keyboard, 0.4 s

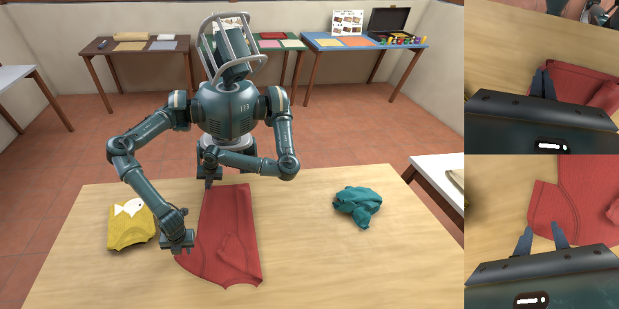R -179 803 317, 0 100 -1, 100 0 7, 38. L -109 804 615, -15 99 -2, 99 15 7, 2. Base. Camera 842, 0 70 72, 100 -1 0

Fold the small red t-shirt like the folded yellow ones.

R> f18 L> x2
